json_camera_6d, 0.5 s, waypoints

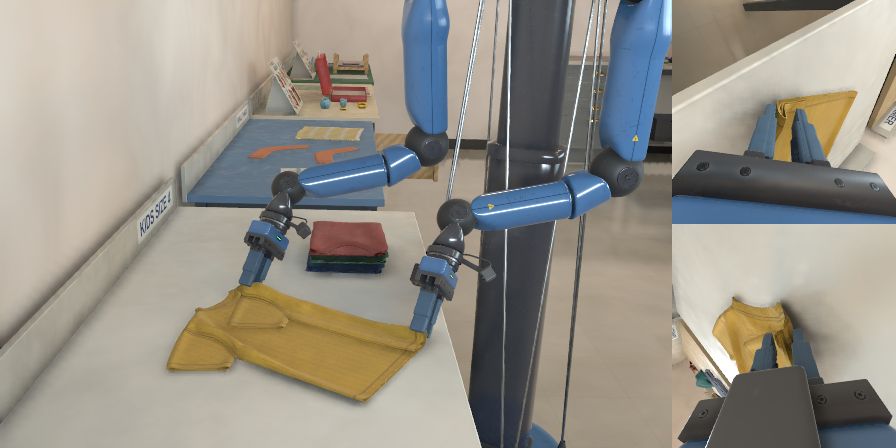R -179 122 1455, -34 90 -29, 37 41 83, 22. L 155 189 1271, -34 90 -29, -37 -41 -83, 22. Base. Camera 605, 2 -95 -31
{"right": {"position": [-0.179, 0.122, 1.455], "rotation": [-0.864, -0.174, 0.472, 0.373, 0.408, 0.833], "gripper": 0.022}, "left": {"position": [0.155, 0.189, 1.271], "rotation": [0.864, 0.173, -0.473, -0.374, -0.407, -0.833], "gripper": 0.022}, "base": [0.000, 0.000, 0.000]}

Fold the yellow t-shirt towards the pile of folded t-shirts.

{"right": {"position": [-0.214, 0.104, 1.478], "rotation": [-0.864, -0.170, 0.474, 0.399, 0.342, 0.851], "gripper": 0.022}, "left": {"position": [0.192, 0.184, 1.255], "rotation": [0.863, 0.180, -0.472, -0.395, -0.341, -0.853], "gripper": 0.022}, "base": [0.000, 0.000, 0.000]}
